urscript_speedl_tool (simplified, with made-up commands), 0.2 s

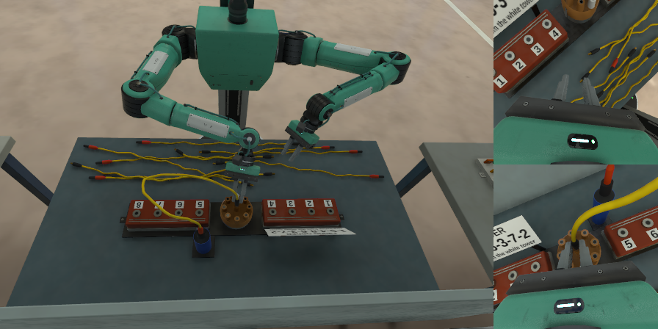R 25 800 424, -13 70 -71, -98 0 18, 14. L 210 772 600, -37 87 -32, -66 0 75, 28. Base. Camera 945, 6 81 58, 100 -7 0

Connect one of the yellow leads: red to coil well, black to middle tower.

right: speedl(in_tool([-0.021, 0.000, 0.014, -0.02, -0.05, -0.01]), a=5)
right: rq_move(255)
left: speedl(in_tool([0.000, 0.000, 0.000, 0.00, 0.00, 0.00]), a=5)
left: rq_move(189)
set_base([0.000, 0.000, 0.00])
